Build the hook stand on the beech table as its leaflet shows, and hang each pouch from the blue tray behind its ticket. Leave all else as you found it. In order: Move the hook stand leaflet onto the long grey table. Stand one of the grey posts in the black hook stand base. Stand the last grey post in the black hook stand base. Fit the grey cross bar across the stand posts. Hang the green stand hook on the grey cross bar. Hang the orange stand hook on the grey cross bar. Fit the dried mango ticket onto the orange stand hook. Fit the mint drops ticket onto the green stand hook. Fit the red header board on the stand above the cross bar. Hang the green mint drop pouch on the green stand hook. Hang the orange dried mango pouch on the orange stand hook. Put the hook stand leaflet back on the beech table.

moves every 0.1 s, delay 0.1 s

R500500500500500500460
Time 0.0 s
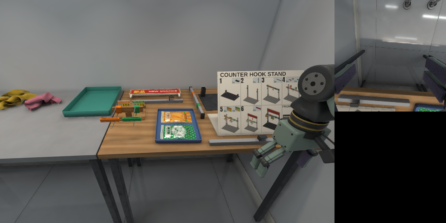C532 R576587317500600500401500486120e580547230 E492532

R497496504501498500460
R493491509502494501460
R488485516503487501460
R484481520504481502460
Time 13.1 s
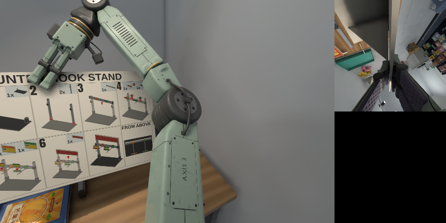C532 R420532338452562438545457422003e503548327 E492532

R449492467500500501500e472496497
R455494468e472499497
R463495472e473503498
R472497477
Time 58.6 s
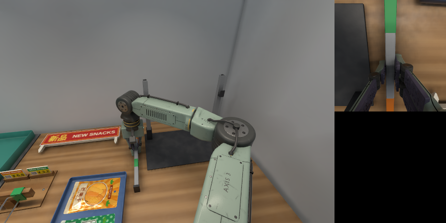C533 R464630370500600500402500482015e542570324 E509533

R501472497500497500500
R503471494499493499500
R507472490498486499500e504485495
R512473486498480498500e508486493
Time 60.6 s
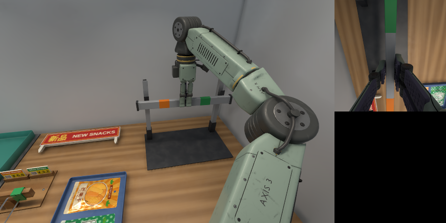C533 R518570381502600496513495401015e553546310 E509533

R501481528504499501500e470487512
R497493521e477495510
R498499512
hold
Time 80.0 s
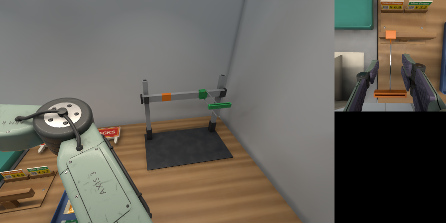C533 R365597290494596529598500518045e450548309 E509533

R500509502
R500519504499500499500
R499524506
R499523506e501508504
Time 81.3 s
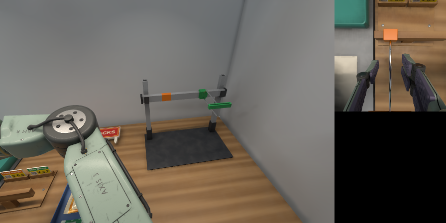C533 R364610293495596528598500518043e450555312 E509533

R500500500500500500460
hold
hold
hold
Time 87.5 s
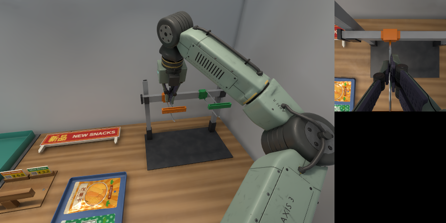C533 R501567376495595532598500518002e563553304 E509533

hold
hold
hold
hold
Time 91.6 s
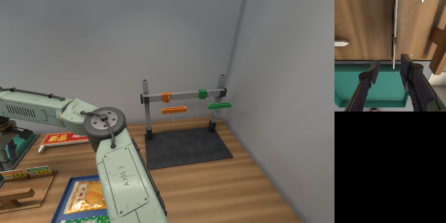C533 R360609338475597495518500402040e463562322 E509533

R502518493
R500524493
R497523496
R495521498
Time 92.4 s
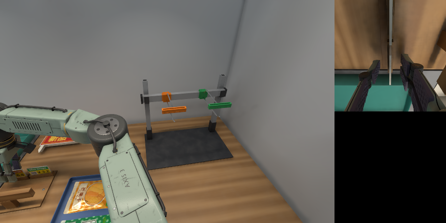C533 R358622336475597495518500402040e463568323 E509533

hold
R500501500500500500460
R500500500
hold
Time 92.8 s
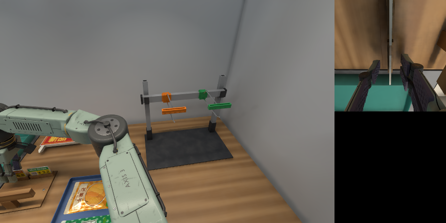C533 R358623336475597495518500402039e463569324 E509533

hold
hold
hold
hold
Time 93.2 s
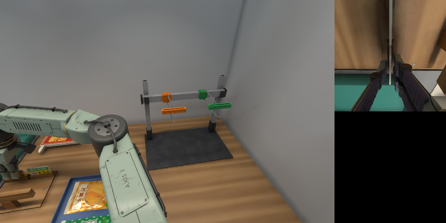C533 R358623336475597495518500402007e463569324 E509533

hold
hold
hold
hold
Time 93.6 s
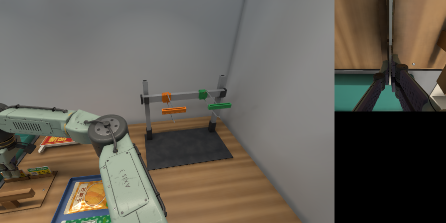C533 R358623336475597495518500402002e463569324 E509533

hold
R500489500
R500478500
R501467500
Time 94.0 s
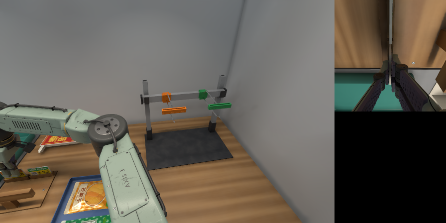C533 R358620336474597495518500402002e463568323 E509533

R503465501e501482496
R511468502e510480499
R520474503501500501500
R533476505
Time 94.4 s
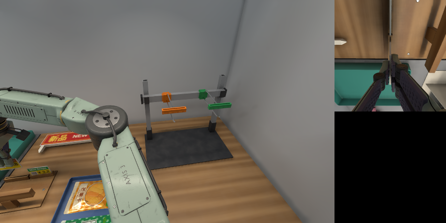C533 R361606336474597496518500402002e464561323 E509533

R543473506
R550471506e548485510
R552469505500500501500e552483507
R554468506500500501500e553484504
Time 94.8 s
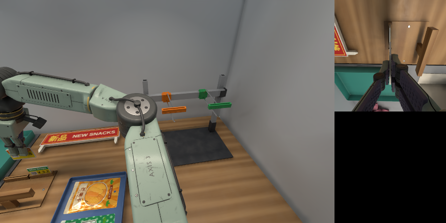C533 R379595338473596497518502402002e481555327 E509533

R554468506500500501500e551487501
R554469506500500501500e549489498
R554469506e544502500
R554470506500500500500
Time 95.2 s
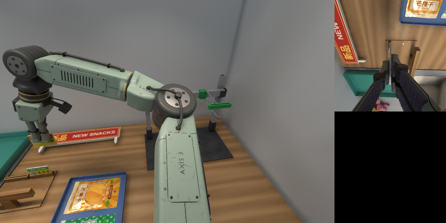C533 R404580341470595498518504402002e508549328 E509533

R555471507500500500500
R556471506500500501500
R556472506e543496488
R558474507e541495486
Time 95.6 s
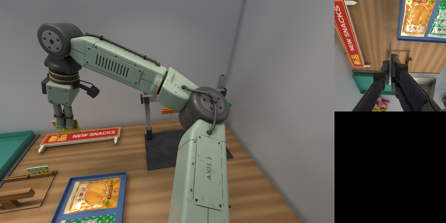C533 R424569343468595499517505402002e521550326 E509533

R557475507500499500500e540492482
R559476507e541494480
R560477507501500501500e538497480
R558480507e534502482
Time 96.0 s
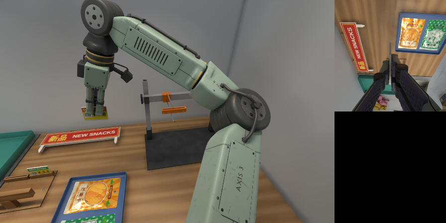C533 R449559346467595500518506402002e539547319 E509533

R559483507500499500500e531504483
R561485508500499500500e531504481
R562487508e531501477
R563491508501500501500e533495469
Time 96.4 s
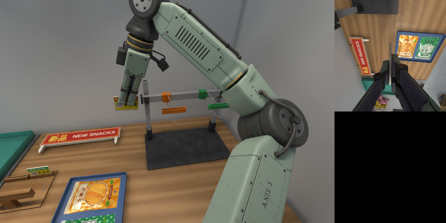C533 R473552349466594500518507402002e553549311 E509533

R560494507e530495468
R555498507e525500473
R548502507500500500500e520498476
R537505505500500500500e516498480
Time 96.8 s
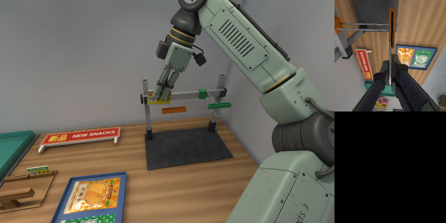C533 R497550352465594501518508402002e565548299 E509533

R525505503e510501487
R513503502
R504502501
hold
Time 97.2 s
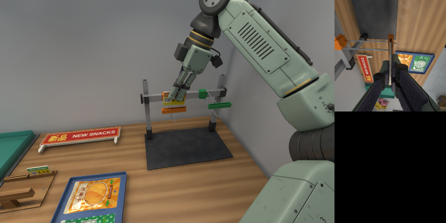C533 R506552354465594501518508402002e570548294 E509533

hold
R500502500
R501503500
R501504500
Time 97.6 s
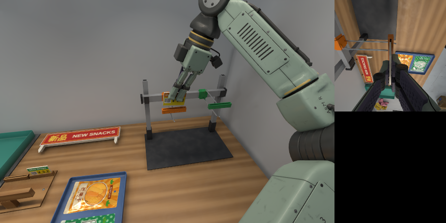C533 R506552354465594501518508402002e570548294 E509533

R500503500
R500503500
hold
R501502499
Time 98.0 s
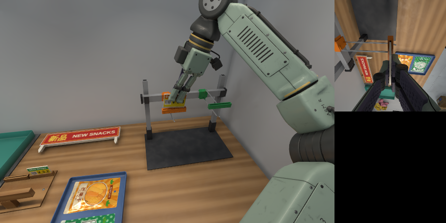C533 R507553354465594501518508402002e571549294 E509533

R501502499
R501502500
R502502501
R501502501500500499500
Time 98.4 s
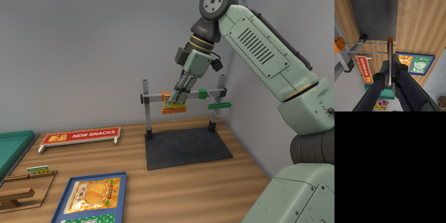C533 R507554353465594501518508402002e571550293 E509533

R500501501501500498500
R499501500501501497500
R499501500501501497500
R499501500500500497500
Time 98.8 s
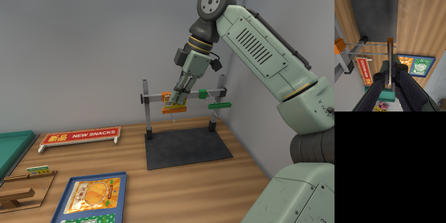C533 R507555354468595503517509402002e571549293 E509533

R499501500500500497500
R498502500501500497500
R499502500501500497500
R499503500
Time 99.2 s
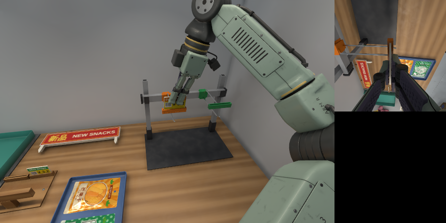C533 R506555354472596503518509402002e570548294 E509533

R499504500
R499504500
hold
hold
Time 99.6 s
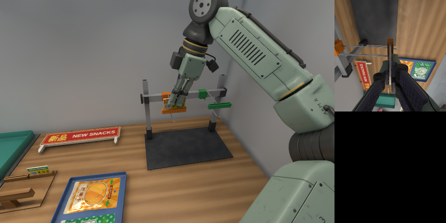C533 R506557354473596503518508402002e570548294 E509533

hold
R500500500500500500513
hold
hold
hold
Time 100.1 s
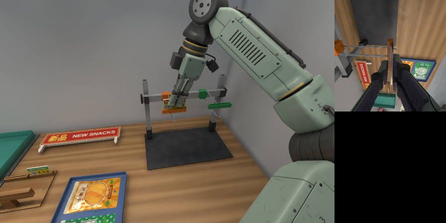C533 R506557354473596503518509402012e570548294 E509533

hold
hold
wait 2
R503489500500500500521e498491497
R504479499
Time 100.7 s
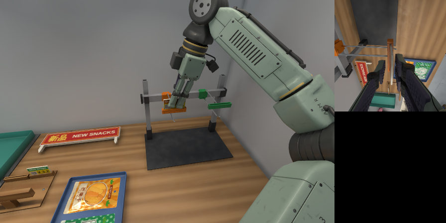C533 R506557354473596503518508402019e570548294 E509533

R498477497
R487483496500500499500
R471491494501500498500
R456496490501500497500e483484509
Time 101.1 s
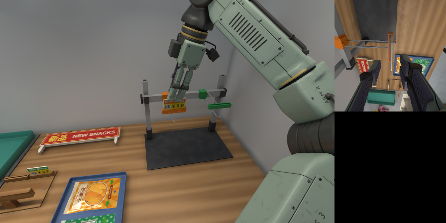C533 R503548352474596503518508402040e567543294 E509533

R446501488501500495500e477481511
R441505488501500494500e472480514
R437509487501500494500e467482517
R438511487500501494500e463492526
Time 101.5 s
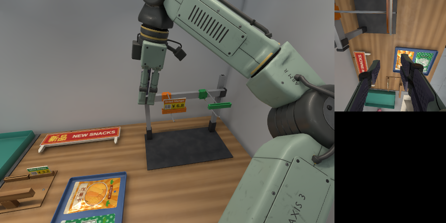C533 R481549348481598505519509402040e558536299 E509533

R441515489500501494500e460497529
R442521491500501494500e457505533
R443526492500501494500e455505529
R444530494500502494500
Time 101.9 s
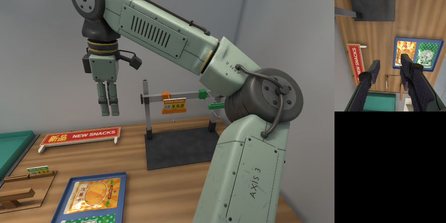C533 R456557343490599505518507402040e541534310 E509533

R447532497500502495500e454511525
R446534498499501496500e451517526
R446535499498501497500e451516520
R446533499499501498500e451512514
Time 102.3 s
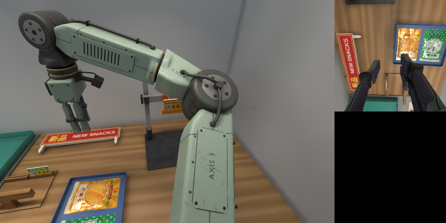C533 R433570341498600504516504401040e521538321 E509533

R446532500499501499500e451512510
R446532500499501499500e451513507
R446533500e450515505
R445532499e451517502
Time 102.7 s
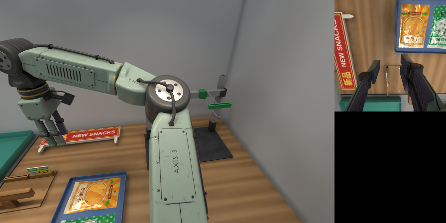C533 R411584340502600502515501401040e499543325 E509533

R445533499499501501500e451519499
R447535500499501502500e453520497
R454535500e460520496
R463533500500500502500e468518495
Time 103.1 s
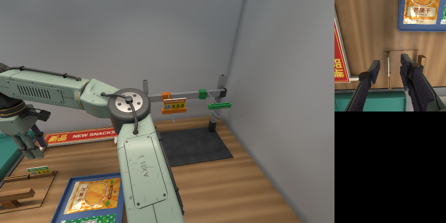C533 R389598340502600500514500401040e478550325 E509533

R475528501e480516497
R486522501
R495512502
hold
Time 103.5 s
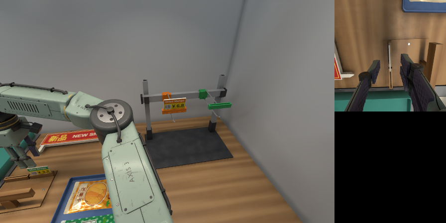C533 R379608339501600500514500401040e467557323 E509533

hold
hold
R499510499500498500500
R498520499500497500500
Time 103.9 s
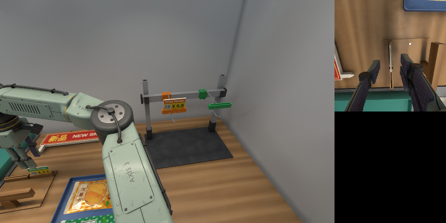C533 R379609340500600500514500401040e467558323 E509533

R499525499500497500500
R500524500
R500521500e503509503
R500518500e502506502
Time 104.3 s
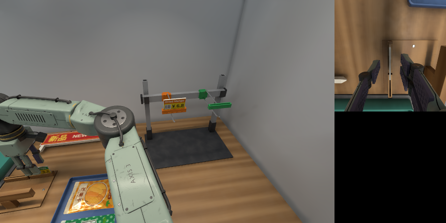C533 R379620339500600500518500402040e468563325 E509533

R500510500
R500504500
hold
hold
R500500500500500500460
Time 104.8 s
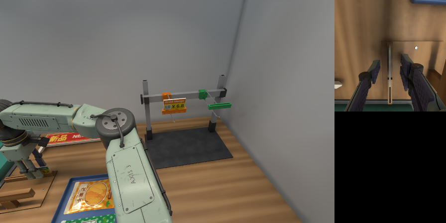C533 R379622339500600500518500402040e468564325 E509533

hold
hold
hold
hold
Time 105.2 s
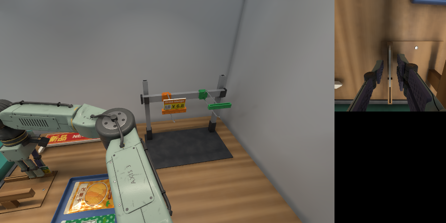C533 R379622339500600500518500402018e468564325 E509533

hold
hold
hold
hold
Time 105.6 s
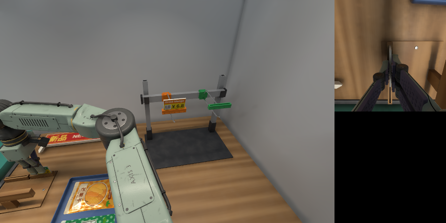C533 R379622339500600500518500402002e468564325 E509533

hold
hold
hold
R500489500
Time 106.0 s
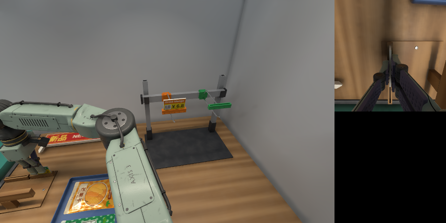C533 R379623339500600500518500402002e468564325 E509533

R501477500
R508465500500500501500
R517460501501500502500e519479502
R529455502501500503500e533473504
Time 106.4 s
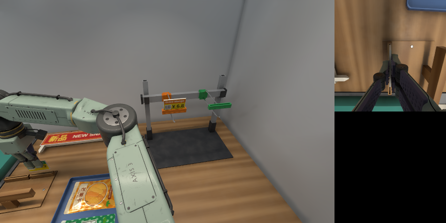C533 R381612339499600501518501402002e469561325 E509533

R537454502501500503500e541473504
R543455503501500503500e547476503
R547457503501500503500e549479501
R550458505501500503500e552481498
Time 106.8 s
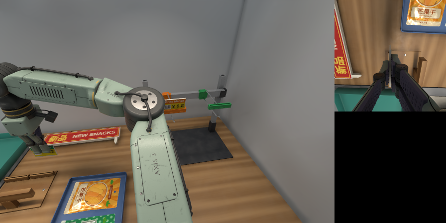C533 R396593340494600503517504402002e486550327 E509533

R550459505501500504500e552484496
R550462506501500504500e551486493
R551463507502500504500
R554464508502500504500
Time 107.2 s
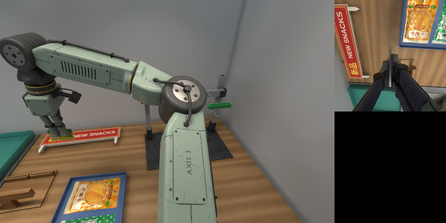C533 R417577343487599506517508402002e507543325 E509533

R554465509502500504500
R555467511501499504500e546496485
R556468512501499504500
R556470512502500504500
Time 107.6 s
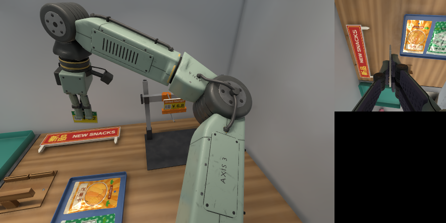C533 R439562347480598509517512402002e528541320 E509533

R556471513502500505500e540504483
R557473514502500505500e537504482
R558475516502500504500e533506483
R558479516502500504500e530508484
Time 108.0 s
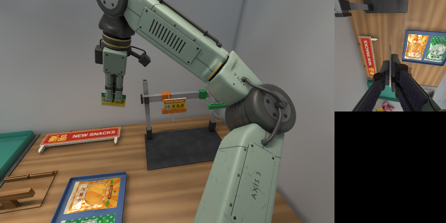C533 R463550352473596512516517403002e545542313 E509533

R559481518502500504500e527508485
R560485519502500503500e524507485
R561489519501500502500e523498478
R560494519e520496478
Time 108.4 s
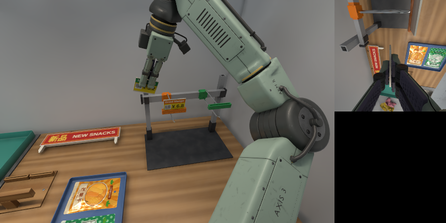C533 R487543359468594515515520403002e556545307 E509533

R561497518e516500483
R563504516500500497500e515501484
R562510512499500495500e514495481
R561513505498501492500e513494481
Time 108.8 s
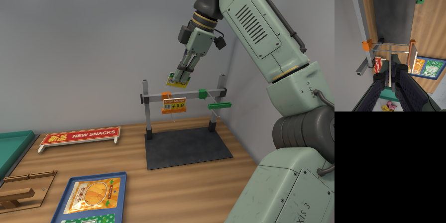C533 R513543366469594514516520403002e564545299 E509533

R561516497497501490500e513498482
R554516490496500489500e512494479
R548514485495500489500e510487475
R534510485496500491500e507487478
